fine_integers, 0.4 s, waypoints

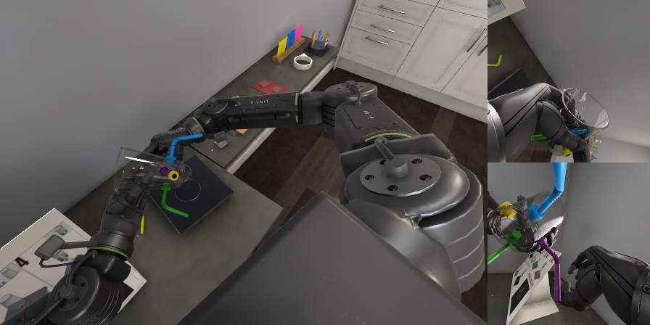R 466 -97 246, -26 73 -63, 49 66 56, 7, tips 14 25 90, 15 54 91, 6 36 59, -8 34 51, -18 33 46. L 407 -65 341, 27 -90 34, -80 -1 60, 57, tips 10 0 105, 19 -69 106, 4 -70 106, -10 -67 102, -23 -69 92. Base. Head -41 54. Camera 108 -49 703, 44 -38 -81, -66 -75 0
46593,-9720,24574,-5111,-24348,-10104,747,1396,2481,9005,1470,5378,9099,576,3599,5861,-802,3394,5095,-1812,3327,4618,40721,-6482,34053,12317,-3758,10126,5713,983,48,10497,1859,-6880,10565,396,-6969,10572,-1041,-6683,10180,-2277,-6927,9188,0,0,0,-7213,9491

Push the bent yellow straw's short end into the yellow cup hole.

51325,-6615,20252,-8065,-28522,-11254,923,1400,2386,9032,1479,5504,9198,506,3635,6235,-802,3381,5453,-1785,3315,4867,41333,-7763,41908,13421,-4141,10904,4201,1514,-4145,9990,1698,-4666,10105,409,-5898,10378,-1041,-6254,10186,-2281,-6941,9186,-2,-10,-1,-7188,9482
